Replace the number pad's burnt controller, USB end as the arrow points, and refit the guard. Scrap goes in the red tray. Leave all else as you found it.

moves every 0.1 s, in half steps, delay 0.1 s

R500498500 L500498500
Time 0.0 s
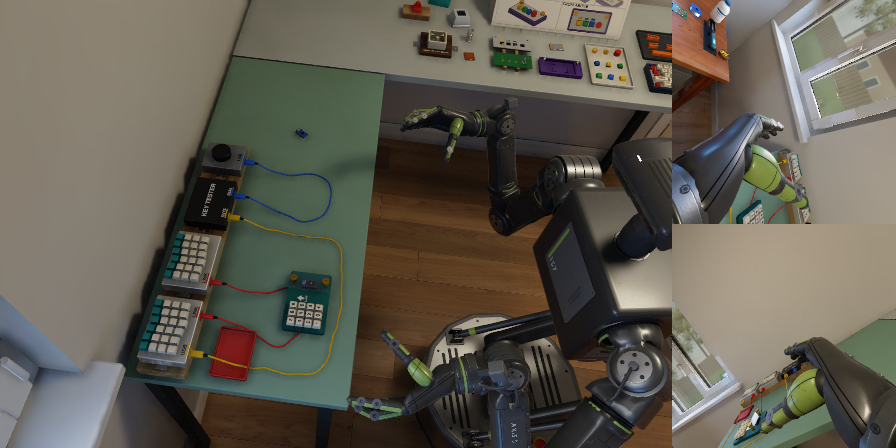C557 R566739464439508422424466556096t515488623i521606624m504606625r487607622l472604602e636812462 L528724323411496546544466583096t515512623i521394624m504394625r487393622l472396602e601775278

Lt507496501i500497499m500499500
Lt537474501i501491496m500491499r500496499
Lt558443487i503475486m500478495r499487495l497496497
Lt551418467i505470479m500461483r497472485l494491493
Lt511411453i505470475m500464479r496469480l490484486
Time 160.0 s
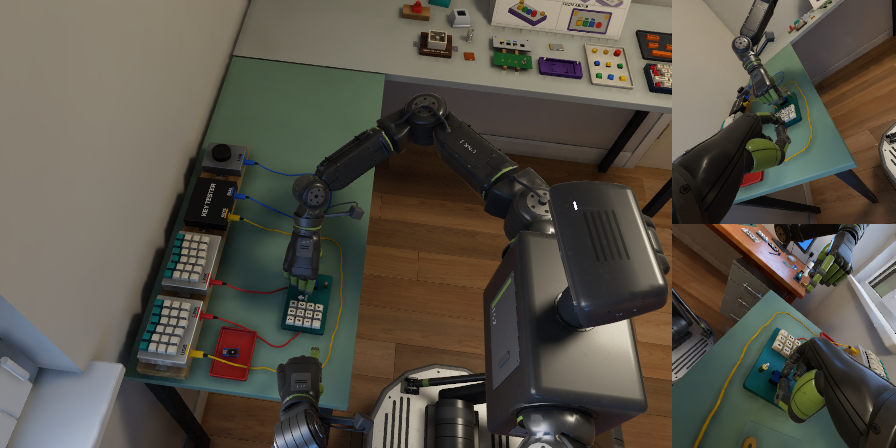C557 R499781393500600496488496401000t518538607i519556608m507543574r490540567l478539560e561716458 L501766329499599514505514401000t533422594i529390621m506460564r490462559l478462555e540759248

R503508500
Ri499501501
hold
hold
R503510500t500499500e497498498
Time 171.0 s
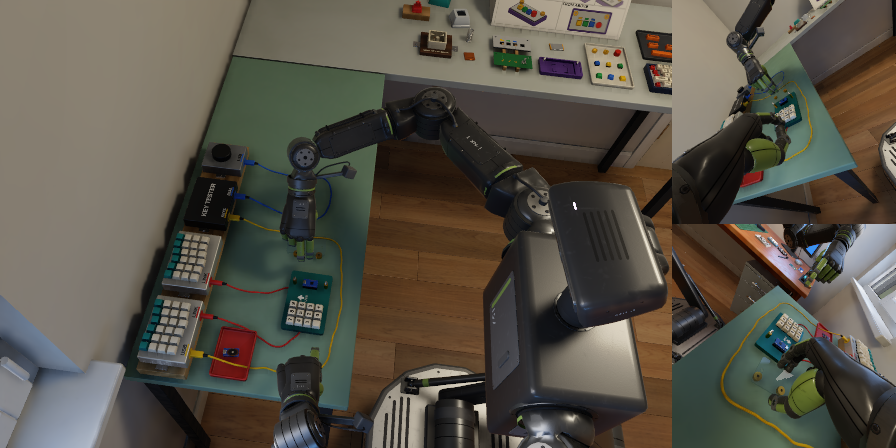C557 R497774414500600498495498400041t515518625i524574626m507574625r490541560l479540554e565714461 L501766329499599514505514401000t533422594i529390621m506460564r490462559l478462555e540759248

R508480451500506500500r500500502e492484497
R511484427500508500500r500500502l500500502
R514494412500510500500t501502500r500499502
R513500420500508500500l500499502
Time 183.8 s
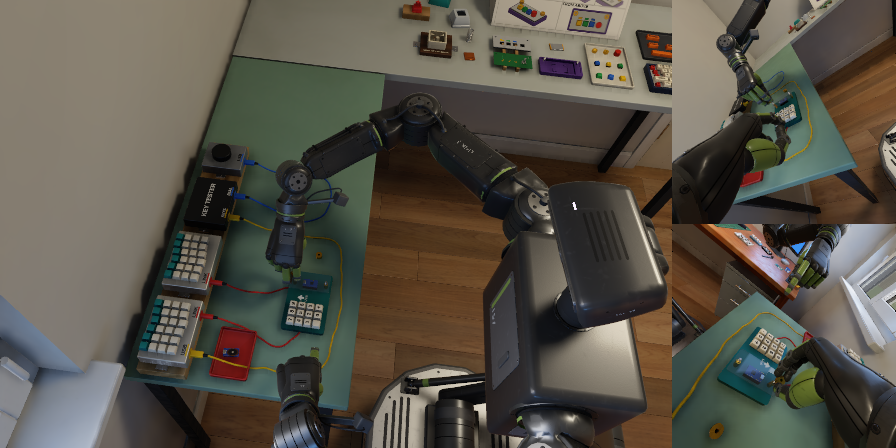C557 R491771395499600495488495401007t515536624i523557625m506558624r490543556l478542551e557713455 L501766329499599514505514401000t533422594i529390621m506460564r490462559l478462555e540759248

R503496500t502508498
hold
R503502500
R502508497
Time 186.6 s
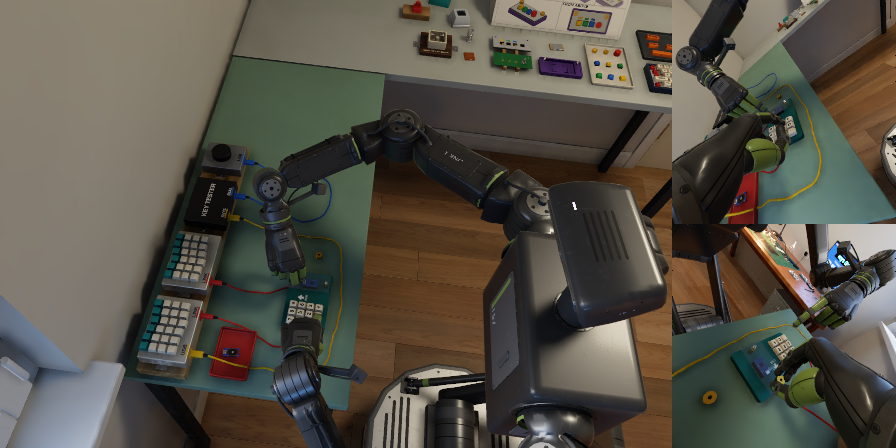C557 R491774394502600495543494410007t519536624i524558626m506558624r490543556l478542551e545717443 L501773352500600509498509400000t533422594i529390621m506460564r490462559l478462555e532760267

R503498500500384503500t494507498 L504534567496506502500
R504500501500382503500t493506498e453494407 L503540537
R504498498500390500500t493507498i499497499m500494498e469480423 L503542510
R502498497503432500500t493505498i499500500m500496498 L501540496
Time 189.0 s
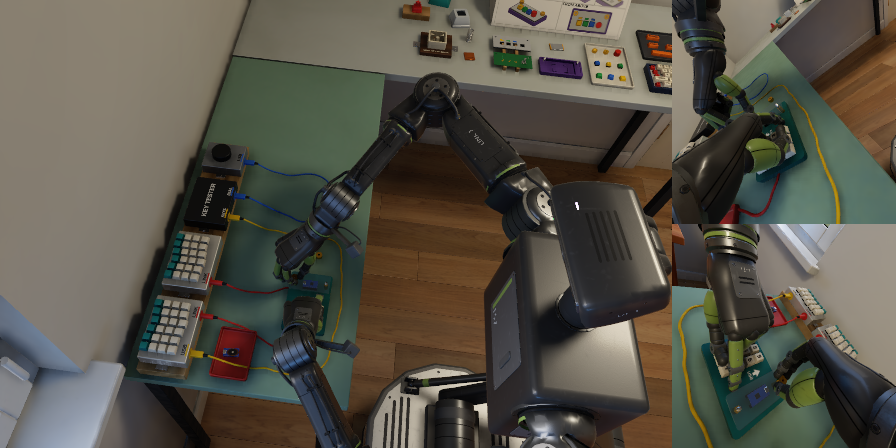C557 R491774393496600497409495458006t515537624i524554625m506561626r490543556l478542551e564705460 L501785367501599510493510401000t533422594i529388620m506460564r490462559l478462555e533763279

R499502509506588499500t499501499i499499499r500499501l501500501
R500502510507604497500m499495498r500499502l501499502
R499502512507614497500t499503499i499497499m499493497e420510433 Li498514505
R499502512506618499500t499508498i499493498m499492497e417512421
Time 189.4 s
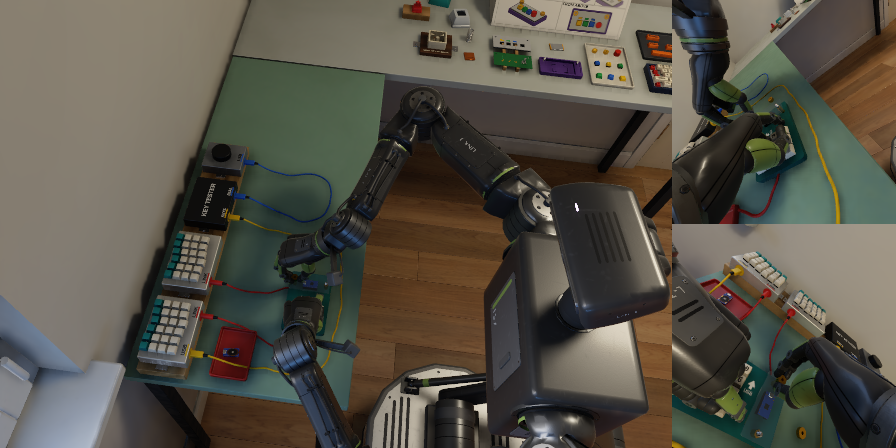C557 R491774393495600499402495521008t516536624i524556625m507561626r490542557l479541552e555709454 L501785367501599510493510401000t533422594i529388620m506460564r490462559l478462555e533764279

R501502513507620497500t499514496i498491497m499490496r499500499e422514413 Li498515505
R503502512508620496500t499516495m500492497l500501499e432506412
R506502512506620495500t498514495i499495498m500495497r500501498e441474407 Le499498502
R506502512506618495500t497510497i499497499m500497499r500501498l500501498e454448410 Li498516505
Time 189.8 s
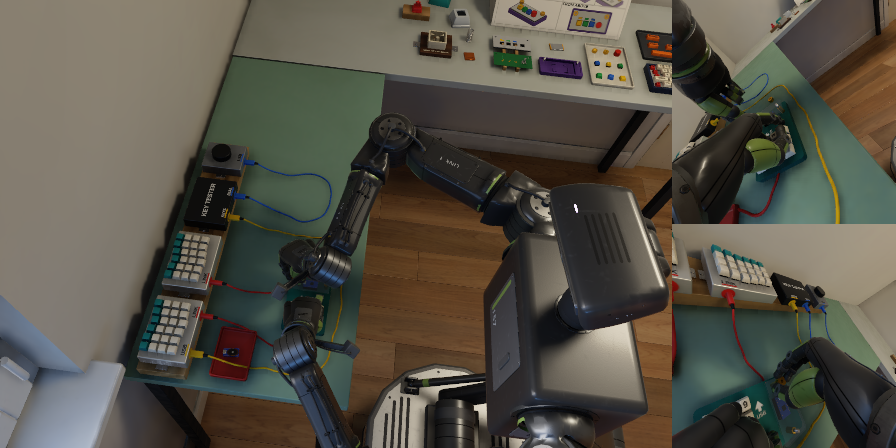C557 R490774393497600502453496588006t517535625i523553624m506557624r490542558l479541553e539711436 L501785367501599510493510401000t533422594i529388621m506460564r490462559l478462555e533764279

R507500510507580497500t496508497i499499499m500498499e473462439
R507498510506534499500t497507498i499500500m500499500e488488472
Rt498506498r500500501l500499501e497496493 Li497517505
R509500509502500497500t498508498r500499501
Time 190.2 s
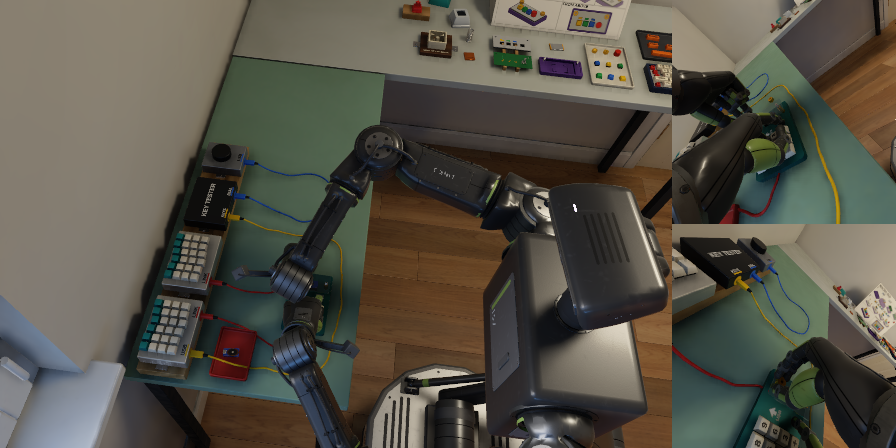C557 R490774394499600504509496599008t516533625i523553624m506558625r490543556l478542551e532704423 L501785367501599510493510401000t533422594i529388621m506460564r490462559l478462555e533763279

Rt498510497i500498499
Rt498509497i500498499m500499499 Li497517504
R504500501t499504499i500499500r500501500
R505498493501496498500t500499500i500501500m500501500e495492487 Li497518504
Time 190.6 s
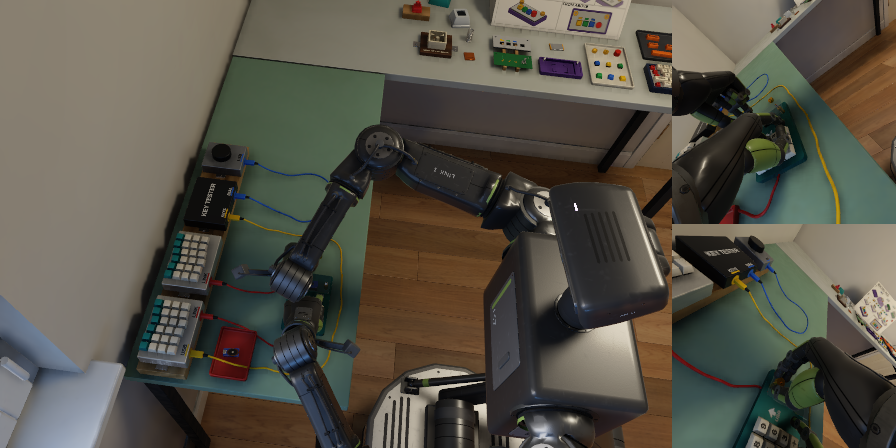C557 R490774394499600504510496599009t516532625i524555624m506557624r490542557l478541552e532704423 L501785367501599510493510401000t533422594i529389621m506460564r490462559l478462555e533763279

R505496493501460498500t500496500i499503500m500503500e504468501
R505494496500412500500t500494500i500504499m500505500e522460535
R506492499500388500500t499496500i500506500m500506500r500499502l500500502 Li498518505
R506490502500382500500i500506500r500498506l500499503
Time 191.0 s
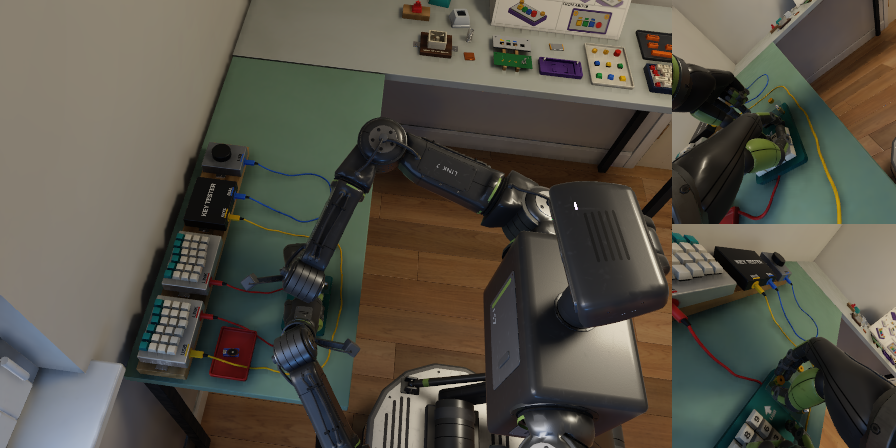C557 R491773393498600504479496598016t516529625i524560625m506560624r490543557l478541552e534698425 L501785368501599510493510401000t533422594i528390621m506460564r490462559l478462555e533763279

R503492502499380502500t499501500i499505500
R502496501499380502500i500502500m500501501r500500504l501498503e572488591 Li498518505
R503498500499382502500r500500502l501499503
R503496500496384502500i500499500r500500502l501499503e578496573
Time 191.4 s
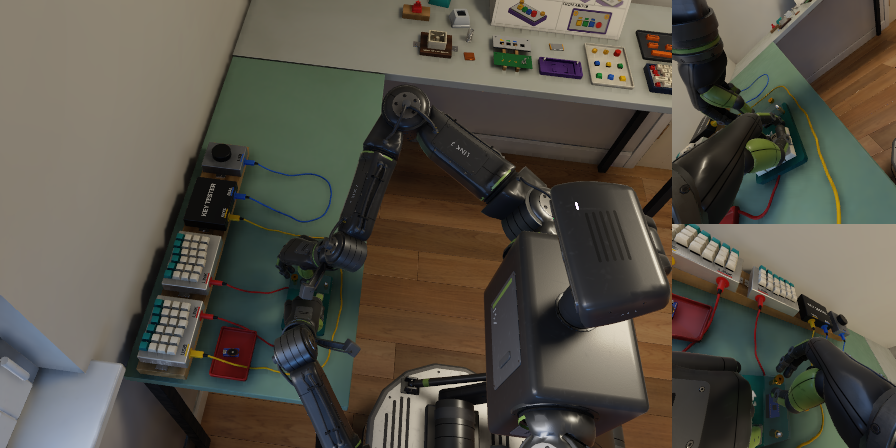C557 R491772393495600502411495546023t515528625i523566625m506565625r490541563l478540555e547694443 L501785368501599510493510401000t533422594i529390621m506460564r490462559l478462555e533764279

R500496503498400503500
R499496502498424503500r500500502l500500502
R499498502499436502500r500499501e520476507
R500498500499442502500r500499501 Li498517504
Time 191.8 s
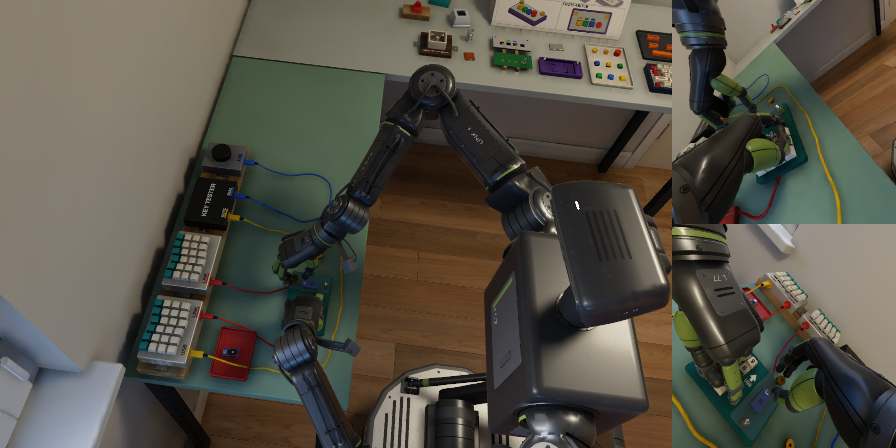C557 R491772393496600498405495469022t515529625i523565625m506565626r490541565l479539559e560691454 L501785368501599510493510401000t533422594i529391622m506460564r490462559l478462555e533764279

R497496500498452503500
R494494501498462503500
R494496501500468503500e501516508 Li498516504
R498498499502468501500
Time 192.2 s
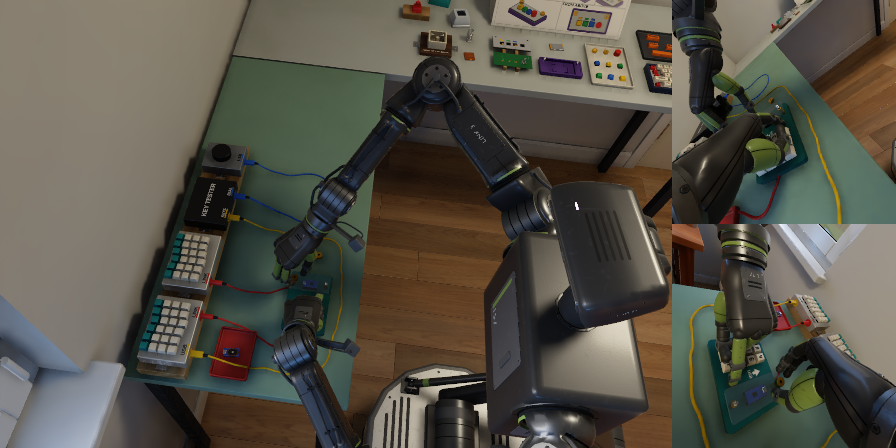C557 R491772393496600496420494441022t515529625i523565625m506565626r490540566l478539559e560686452 L501785368501599510493510401000t533422594i529391621m506460564r490462559l478462555e533764279

R503500500500466500500
R503498500499466502500e508564520
R500498500500466500500e506562516
R500500500502452501500 Li498516505
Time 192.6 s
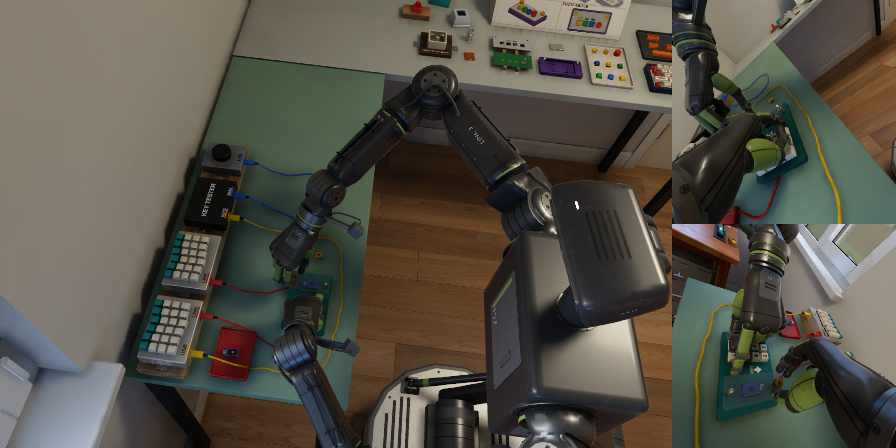C557 R491772393496600496436494423022t515529625i523565625m506565626r490540566l478539559e562698457 L501785368501599510493510401000t533422594i529391621m506460564r490462559l478462555e533763279

R498500499500436503500
R500500497499426502500
R498498499499410502500e443532456
R498498499499394502500 Li498515504
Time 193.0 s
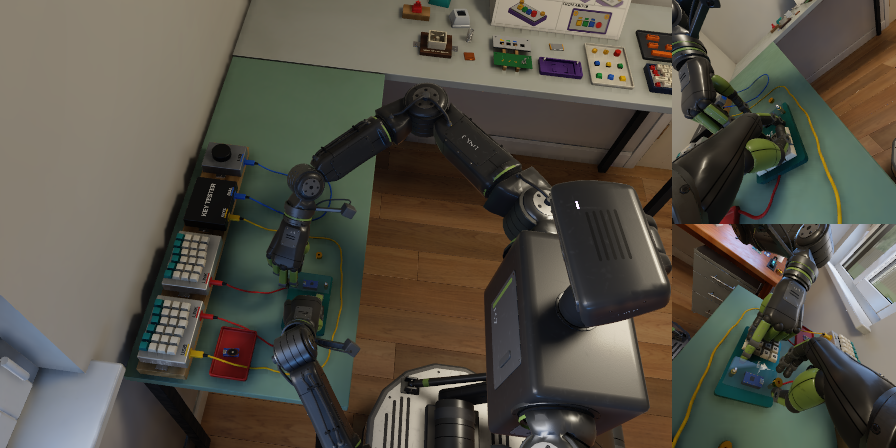C557 R491772393499600495475495403022t515529625i523565625m506565626r490540566l478539559e558709456 L501785368501599510493510401000t533422594i529390622m506460564r490462559l478462555e533763279

R500498497500384503500e414518414
R500500497502382501500
R500502497502382501500e423502388 Li497515504
R500504497502382501500
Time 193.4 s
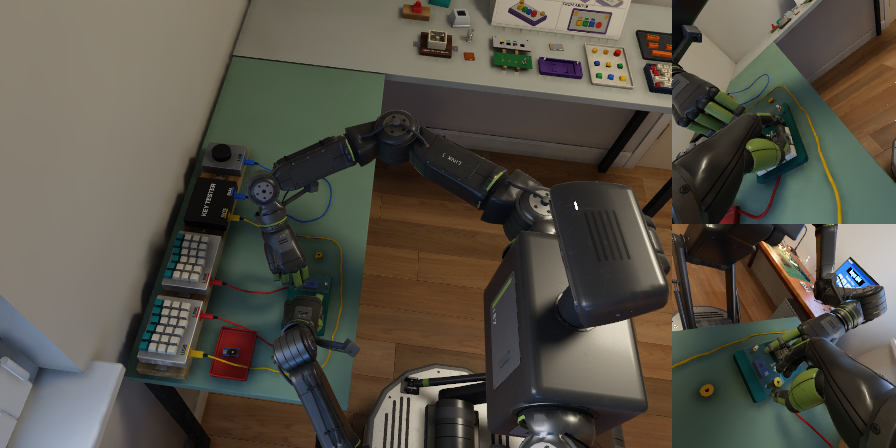C557 R491772393503600495563494423022t515529625i523565625m506565626r490540566l478539559e537714433 L501785367501599510493510401000t533422594i529390622m506460564r490462559l478462555e533763279

R500504500503380502500
R502506501503382502500t500503500i500499501m500497500e464492413
R500504500503416502500t500506500i500496501m500494500 Li497515504
R499500502503464502500i500495500
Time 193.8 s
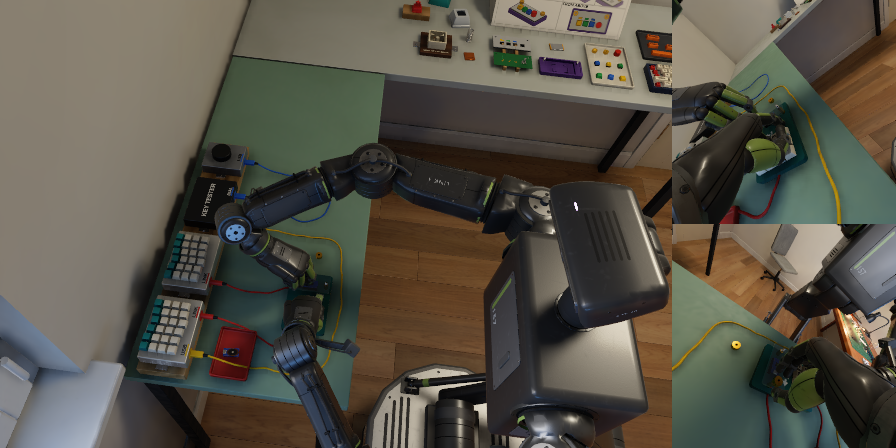C557 R491774393505600498599495489021t515529625i523565625m506565626r490540566l478539559e530713418 L501785367501599510493510401000t533422594i529390622m506460564r490462559l478462555e533763279

Rt500502499i500498499m500499499
Rt500507498i500496499m500497499r500500499 Li498516504
R500498503501536498500t501512496i499494498m500495497r500500497l501501498
R502498501501584498500t502516495i499492498m499493497
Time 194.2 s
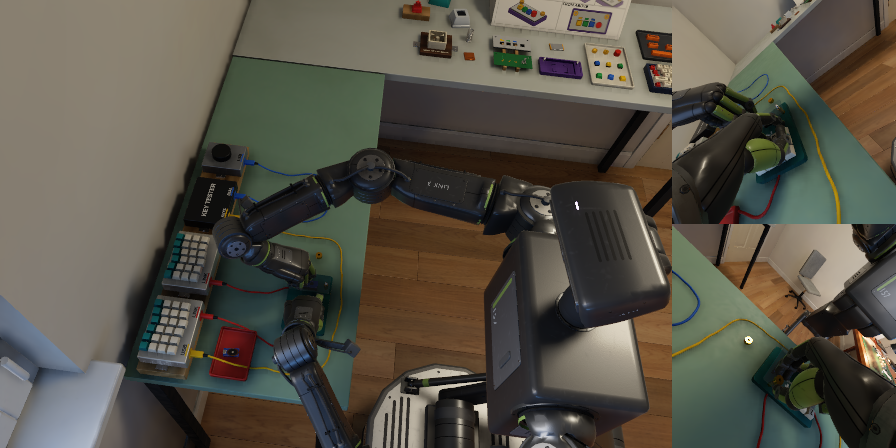C557 R491774393505600500600495505012t515533624i523561625m506560625r490540566l478539559e529713416 L501785367501599510493510401000t533422594i528390621m506460564r490462559l478462555e533763279

R502498504501610498500r500500497l501501497e531508577
R505498503501618498500t504515495i499493497r500500497
R506496502501620498500l500500498e560498609
R506496502501620498500t505515495i498492498r500500497l500500498 Li497517504
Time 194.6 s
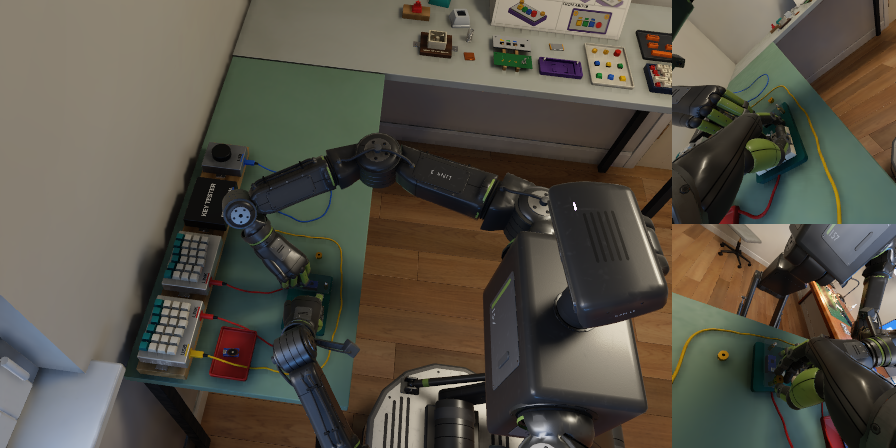C557 R490774393504600497578495438006t513536624i524559625m505555623r490540562l479540556e535714430 L501785367501599510493510401000t533422594i529390621m506460564r490462559l478462555e533764278

R506496499500620500500l500500498e582484603
R507496497498618499500r500501497l500501498
R507496497498606499500
R506496495498590499500t506513496m501499500r500501498l500501498e556470545
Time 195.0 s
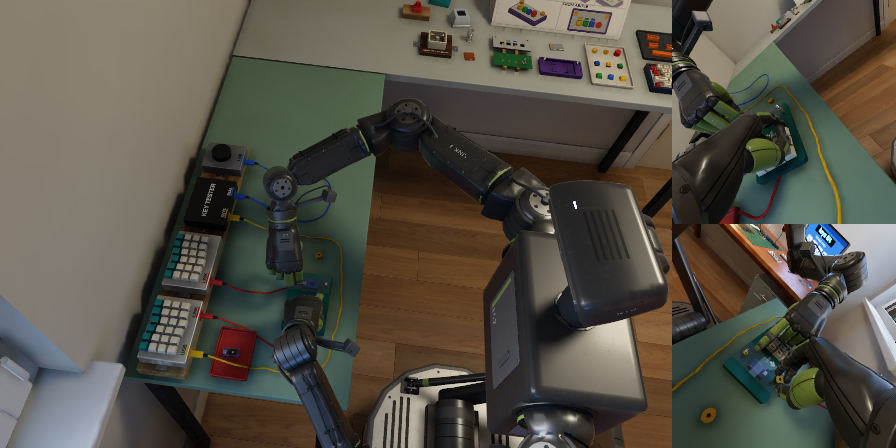C557 R490774394500600496501496400006t512537624i523559626m505555623r490540559l479540554e552711451 L501785368501599510493510401000t533422594i529391621m506460564r490462559l478462555e533763279

R506496495500580500500t506512496i499493497r499501498l500501498e540456526 Le499500504
R505496493500568500500t506511497e525450513 Li498516504
R507496493497554500500t505509497i499495497m500500501e513454502 Li497516504
R506496492497546500500t505508498i499494498r500501499e503452495
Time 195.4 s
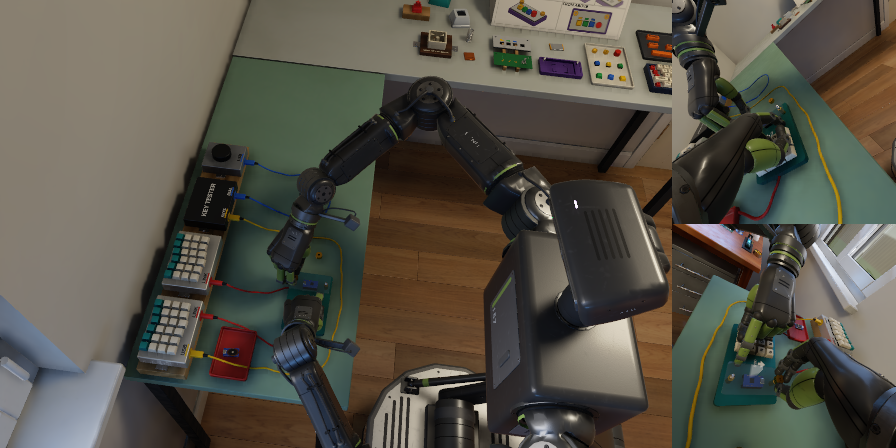C557 R491774394497600497440495420006t513536624i523559625m506556623r490542556l478542551e562701458 L501785368501599510493511401000t533422594i529391621m506460564r490462559l478462555e533764279

R506498492498544499500e500460493
R507498490500542497500t505511497i499493498m500498499e499480494
R508498489500544497500t505510497i499494498m500499499e504512505
R508498489501554498500t505509497i499495498r500501500e503542510 Li497517505
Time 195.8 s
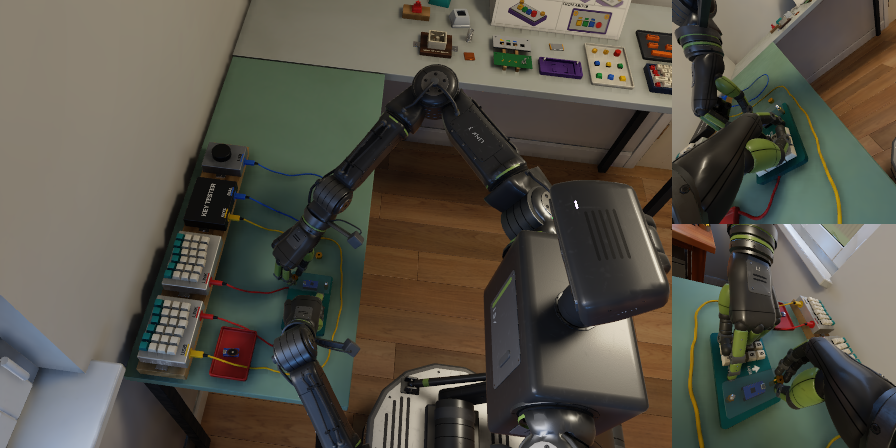C557 R491774394496600497420495440007t513536624i523559625m506556624r490542556l478542551e562696457 L501785368501599510493510401000t533422594i529391621m506460564r490462559l478462555e533764279

R507500490501562498500t505508497e499556509
R506500492500566500500m500496498
R503500492501582498500t504512496i499493498m500493497 Li498516505
R503500492502600497500t503513496i498491497m500492497e434512451
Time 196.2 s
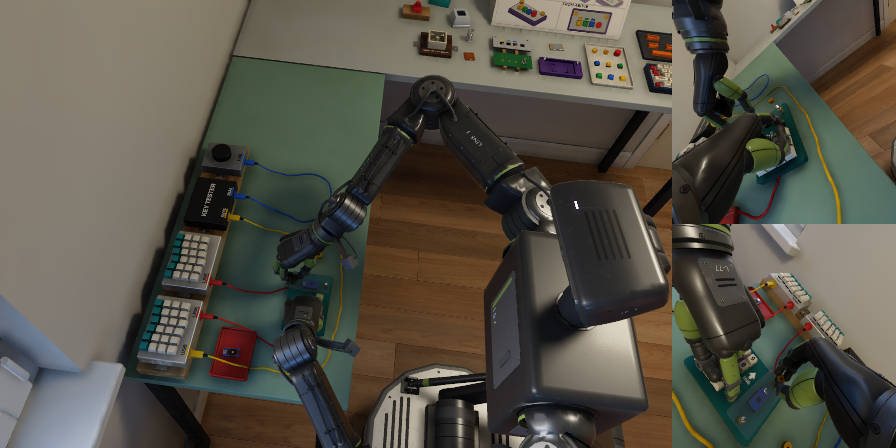C557 R491774394495600499401495489007t515537623i524560625m506558624r490543556l478542551e559706456 L501785368501599510493510401000t533422594i529391622m506460564r490462559l478462555e533764279

R500500493503610500500e420510430
R499500494503614500500 Li498515504
R501500496503618500500t503514495e422520410 Li498514504
R501500496504620498500t502514495m500494497e430510406
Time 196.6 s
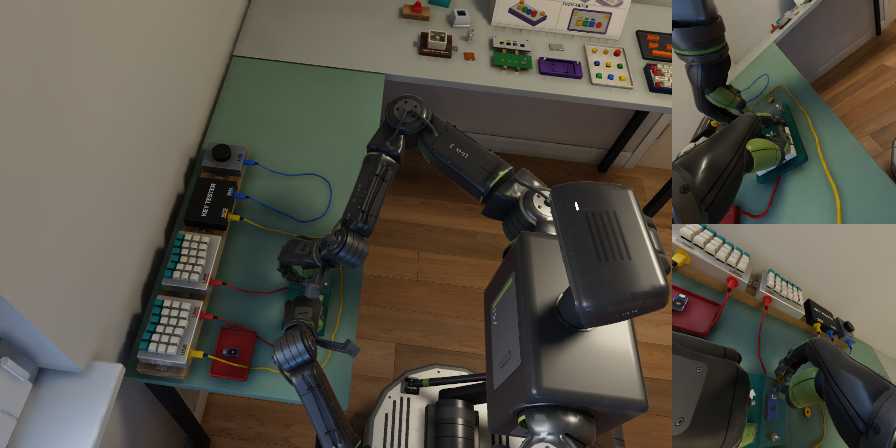C557 R491774393496600502418495557006t516537624i523559625m506557624r490543556l478542551e546708445 L501785367501599510493510401000t533422594i529390622m506460564r490462559l478462555e533764279

R500502497504620498500e439476400
R498500499504618498500t501513496i499493498m500495498e450448398
R500498500503588500500e469456423 Li497514503
R500498500503542500500
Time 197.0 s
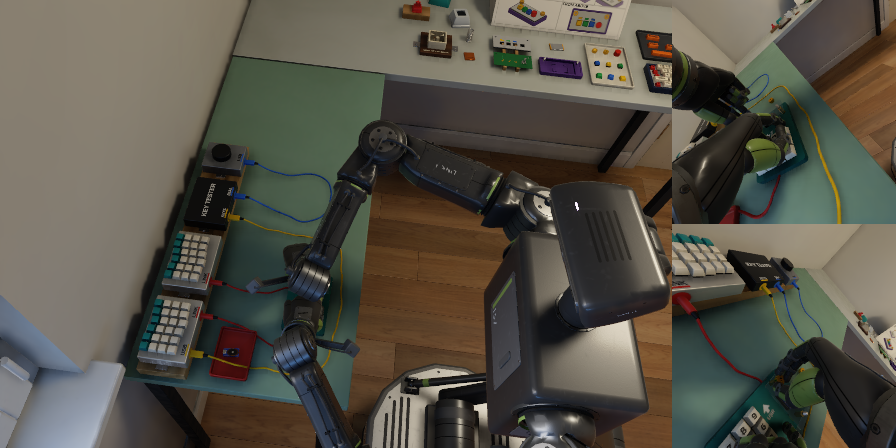C557 R491774393500600504491496600006t516537624i523559625m506556624r490543556l478542551e533704425 L501785367501599510493510401000t533422594i529390622m506460564r490462559l478462555e533764279

hold
R502500501500500500500t500507497i499495498m500497498 Li497516504
Rt500504499i499497499m500499499
Rt500502500i500499500m500499500 Li498516504
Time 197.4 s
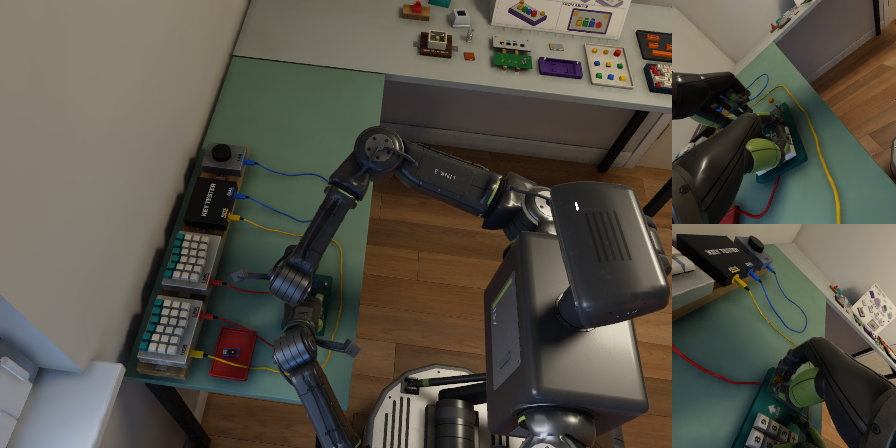C557 R491774392500600505510495599007t516536624i524559625m506557624r490543556l478542551e532701420 L501785367501599510493510401000t533422594i529390621m506460564r490462559l478462555e533763279

R498498499t500501500i500501500m500500501
R498496499500470500500t500499500i500502500m500502500 Li498517505
R501494498499422502500t500496500i500504500m500504500e520470537
R502492501496392502500t500494500i500505500m500506500r500498502l500499502
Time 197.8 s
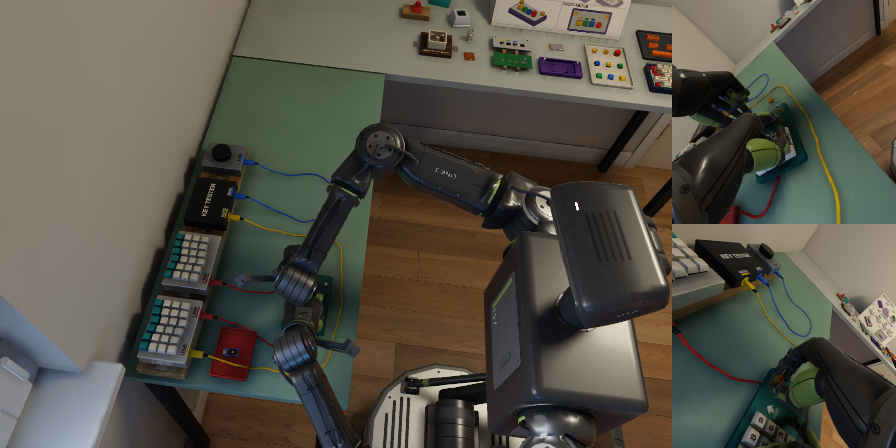C557 R491773392499600505483495598012t516534624i524562625m506560625r490543556l478542551e533699424 L501785367501599510493510401000t533422594i529390621m506460564r490462559l478462555e533764279

R503492500497382500500i500503500m500506500r500497504l501498503e547466575
R503494500497382500500r500498507l501498505e557472582
R503496500497384500500l500500504
R503498500496384502500m500500501r500500503l500500502e576494589
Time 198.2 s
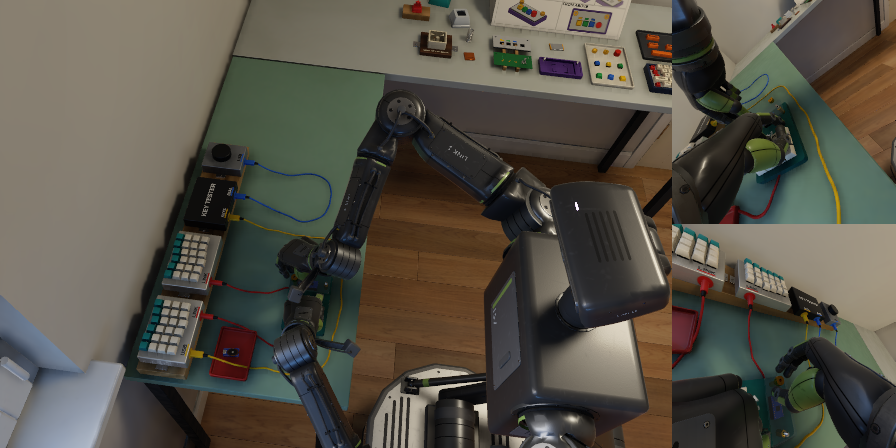C557 R490772392496600503419495558021t516530624i524565625m506565625r490540561l479540555e542693436 L501785367501599510493510401000t533422594i529390621m506460564r490462559l478462555e533764279

R504498501496384502500t499499500r500500502l500500502
R503496500496398502500r500500502e564494555
R499496502496420502500r500500502l500500502
R497498500498434503500r500500502
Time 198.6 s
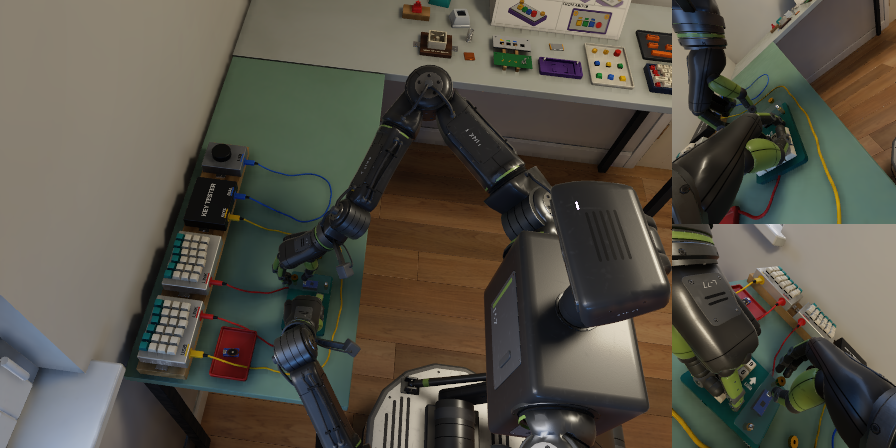C557 R491772392495600499402495482021t515529624i524565625m506565626r490541564l478540558e557692452 L501785368501599510493510401000t533422594i529391621m506460564r490462559l478462555e533764279

R500498500499440502500
R497496500499450502500
R494494501498462503500l501499501e497476488
R494496501500468503500
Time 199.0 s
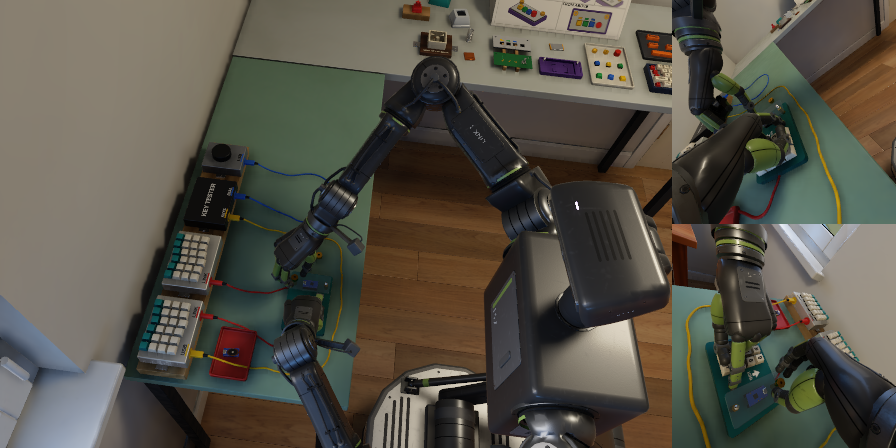C557 R491772393496600497417495444021t515529624i524565625m506565626r490540566l478540559e559685451 L501785367501599510493510401000t533422594i529390621m506460564r490462559l478462555e533764279

R497500500500470500500
R501498498500470500500e514570535
R503498500499468502500
R502498501499468502500
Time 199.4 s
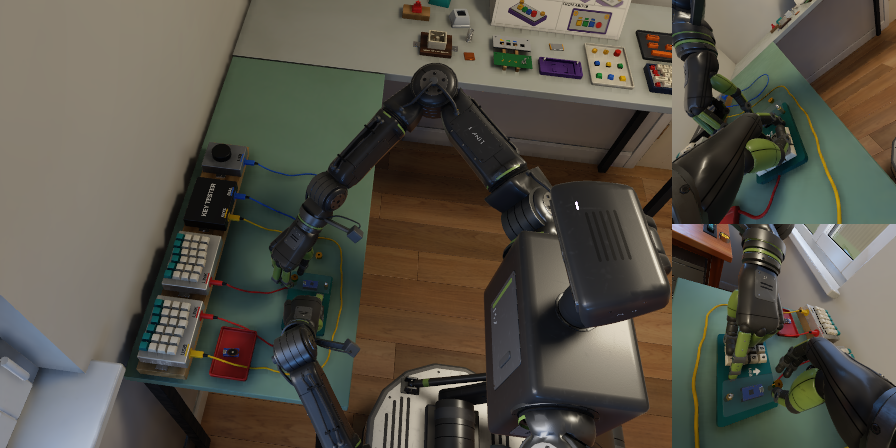C557 R491772393497600496432495427021t515529624i524565625m506565626r490540566l479539560e560693455 L501785368501599510493510401000t533422594i529390621m506460564r490462559l478462555e533764279

R500500500500460500500e499562509
R498498499502442501500e487580501 Li497515504
R498500499500426503500e473576486 Le500496503
R498498499499412502500
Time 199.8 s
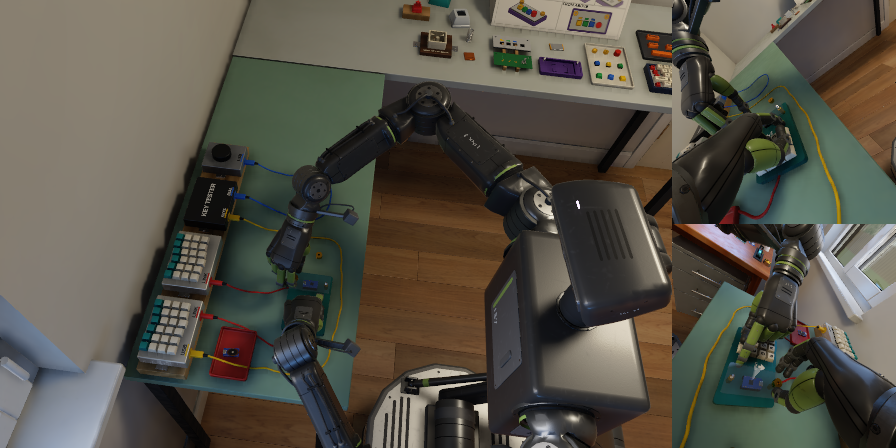C557 R491772393498600496463495407021t515529624i524565625m506565626r490540566l479539560e560708457 L501785368501599510493510401000t533422594i529391622m506460564r490462559l478462555e533763279

R500500497499398502500
R498496496499386502500
R498498496500382503500e413506401 Li498515504
R498500496500382503500e419488390
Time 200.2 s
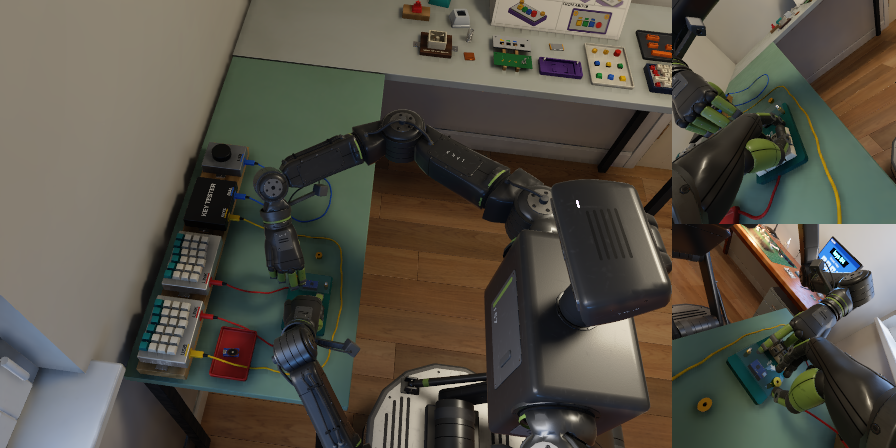C557 R490772393502600494539494408021t515529624i524565625m506565626r490540566l479539560e547717446 L501785368501599510493510401000t533422594i529391622m506460564r490462559l478462555e533763279

R500502497502382501500
R500502497503380502500
R501504498503380502500e461488406
R500502500503404502500t500505500i500495500m500494500
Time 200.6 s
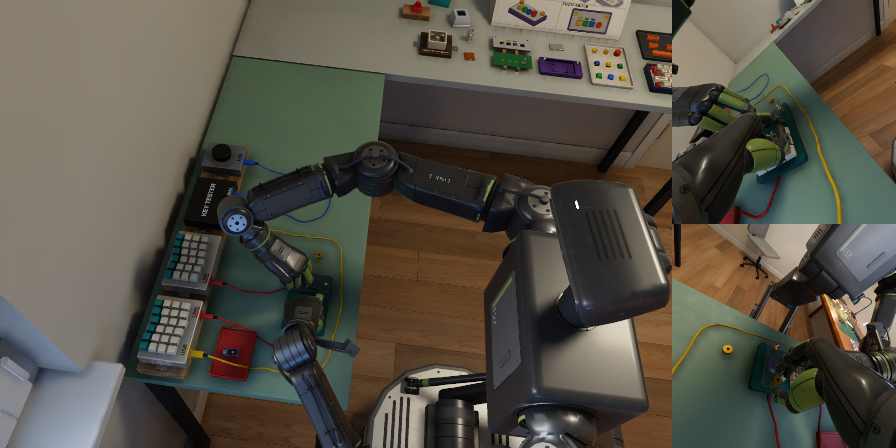C557 R491774392505600497598495483021t515529624i524565625m506565626r490540566l479539560e531715419 L501785367501599510493510401000t533422594i529390621m506460564r490462559l478462555e533763279

R499498502502450501500
Rt500505500i500495500
Rt500501499i500499499m500499499
Rt501505498i499497498m500498498r500500499l500500499
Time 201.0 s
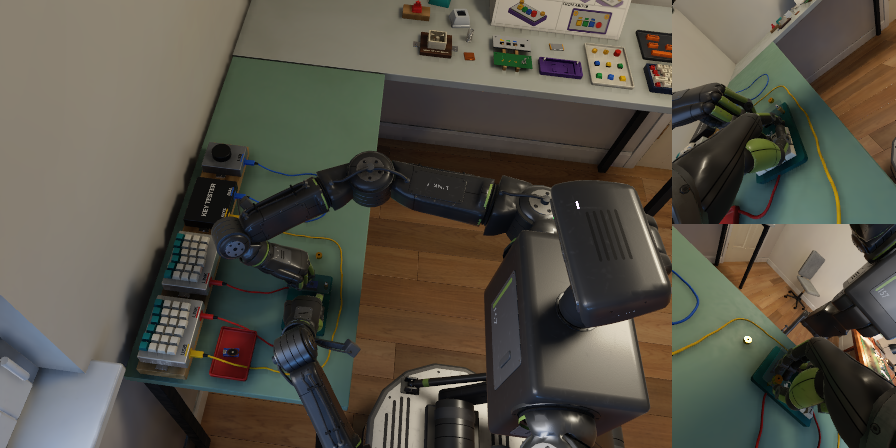C557 R491774392506600499600495505012t515533624i524561626m506559626r490540566l479539560e529714415 L501785367501599510493510401000t533422594i529390621m506460564r490462559l478462555e533763279

R499500502502500501500t501507497i499496498m500497498r500500497l501500497
R500498500502522501500t501505499i499497499m500498499e501494506
R500498500502568501500i499496499r500500497l501500497
R502498501501604498500r500500497l500500497
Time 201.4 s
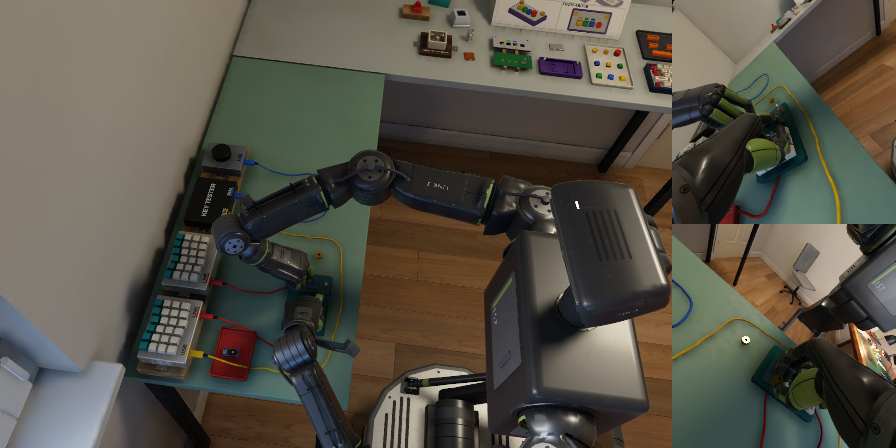C557 R490774392505600500600495491009t515536623i524561625m506557624r490540563l479539557e529714416 L501785367501599510493510401000t533422594i529390621m506460564r490462559l478462555e533763279

R503498502500616497500i499495499e538508591
R503498502500618500500t502506498m500498499r500500497l500500498
R504496501500618500500t502508498i499495499r500500497l500501498e572494613
R504496501498618499500t503510497m500497499
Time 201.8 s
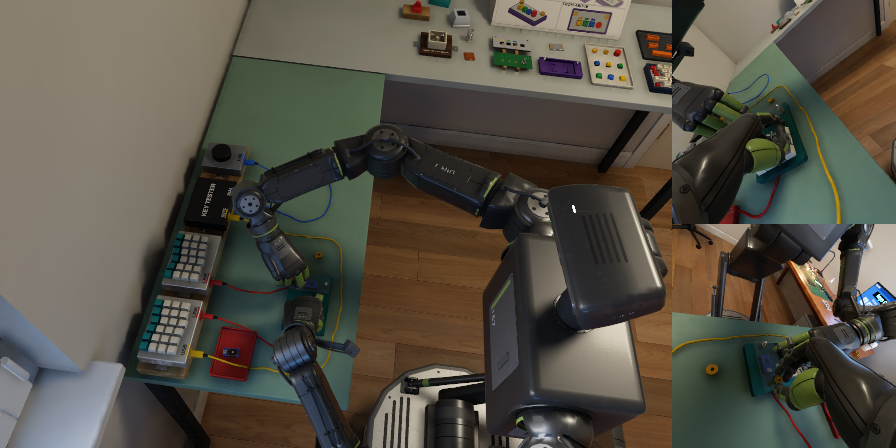C557 R490774393502600497558496419008t514535623i523560625m506556623r490540560l479539554e538715434 L501785367501599511493511401000t533422594i529390621m506460564r490462559l478462555e533765279

R506498499498618499500t504512496i499495498r500501498l500501498e586484593 Le500494503
R507498497498610499500t504513496i499494498m499497499r500501498
R506496495500592500500l500501499
R506498492500580500500t505514496i499492498m500497499r499501499l500501499e546462533
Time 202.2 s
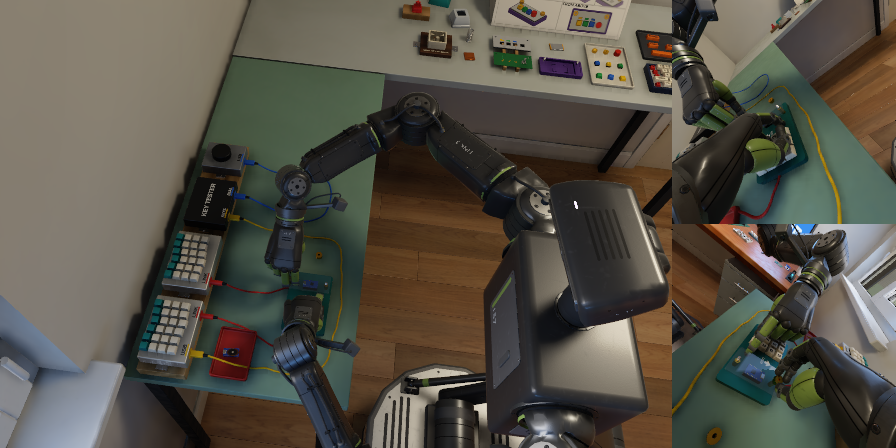C557 R490774394499600495478495402005t512537623i523559625m506554623r491541557l479540552e555712454 L501785368501599510493510401000t533422594i529391621m506460564r490462559l478462555e533764279

R506498492500570500500t506514495r499501499e527452517
R506498492500558500500t507515495l500501499e515450506
R504498491500548500500t507513496r500501499e502446494
R507500490500544500500t507511497i499495498m500499500e499456492 Li497514504
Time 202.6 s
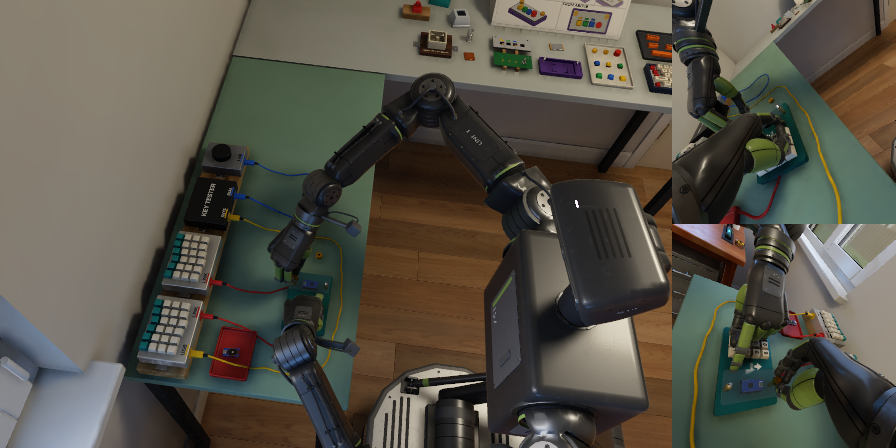C557 R490774394496600496434495425004t512537623i524558625m506553623r490542556l478542551e562703458 L501785368501599510493510401000t533422594i529391621m506460564r490462559l478462555e533763279

R508500489501542498500t508509497i499496498r500501499e497476493
R508502489500544497500t508507498i499497499m500501501e502512504
R509502487500552497500t508506498r500501500e503544510
R509502487501562498500t508508498e495562504
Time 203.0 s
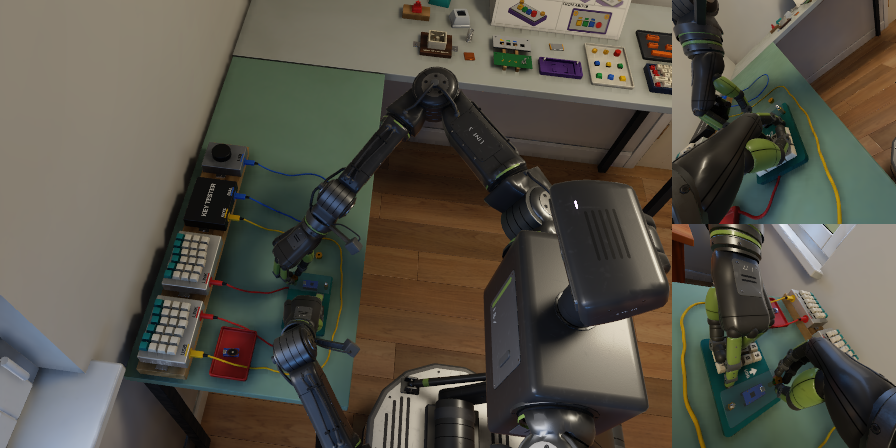C557 R490774394496600497412495452006t512536623i523559625m506554623r490543556l478542550e562698458 L501785368501599510493510401000t533422594i529391622m506460564r490462559l478462555e533764279

R507502487503568500500t507511497i499494498m500499500e485562497 Li497513504
R505504486501580498500t507512496i499493497m500498499e460544474
R502504487502596497500e433524450
R499504487504608498500t507510497e415516427
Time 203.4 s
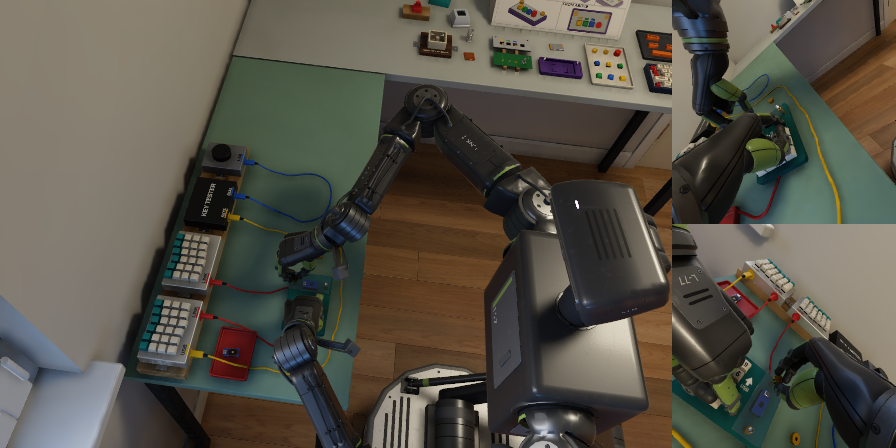C557 R491773394495600500400495508005t514537623i524559625m506554623r490543556l478542550e559709457 L501785367501599510493510401000t533422594i528391622m506460564r490462559l478462555e533764279

R498502489504614498500t507512496i498491497m500496498e411508414 Li498513504
R497502490503616500500t507514496e417506403
R497502490504618498500t507514495e428498402 Le497498508
R496502492504618498500m500497499e436470397 Le497498508
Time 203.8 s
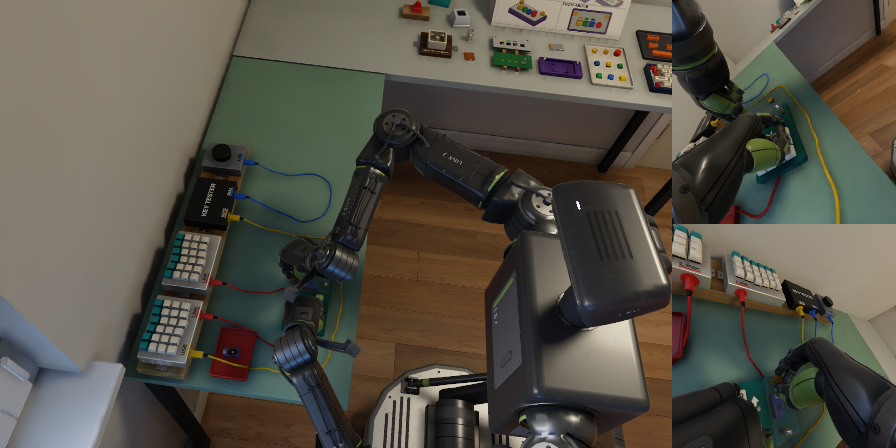C557 R491773393497600503450496587005t514537623i523560625m506553623r490543556l478542550e539711436 L501785367501599510493510401000t533422594i528390622m506460564r490462559l478462555e533764279

R493502495504616498500i499490497e448446397
R495500497504586501500e467458422
R494500498503540500500 Li499513504
Rt505512496i498489496
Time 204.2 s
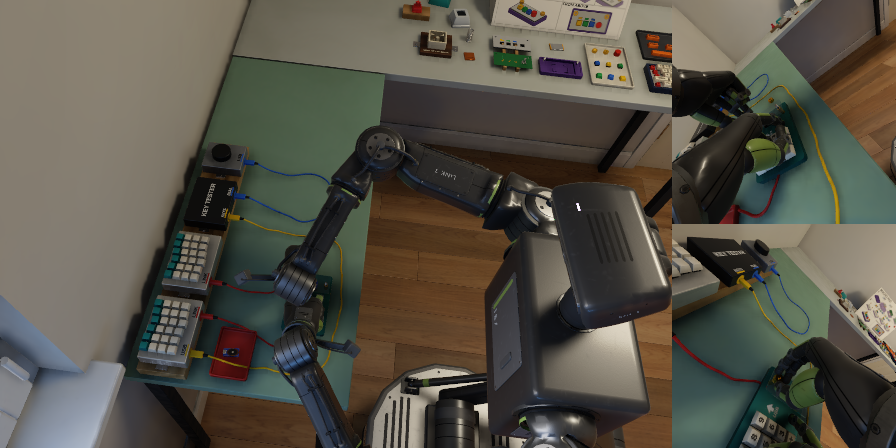C557 R491773392500600505508495600004t515538623i524561626m506553623r490543556l478542550e532703422 L501785367501599510493510401000t533422594i528389621m506460564r490462559l478462555e533764279

R496502502500500500500
Rt505511497
Rt505510497i498491497m500498499 Li499513503
R496500499t502505499i499496499m500499500
R494498498t500500499i500501500m500501500 Li499514503
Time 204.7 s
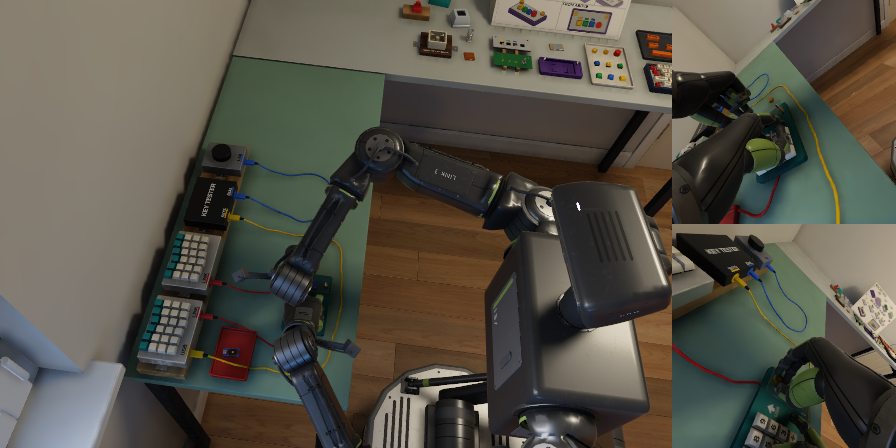C557 R491773392500600505510495599005t515537624i524560625m506553623r490543556l478542550e532703421 L501785367501599510493510401000t533422594i529389621m506460564r490462559l478462555e533764279

R494496498500468500500t500498500i500503500m500503500e506484509 Li499514504
R496494499499420502500t501496500i500504500m500505500
R497492500498390503500t501496500i500503500e534460559 Li498515504
R497490500498380503500t500497500e546460573
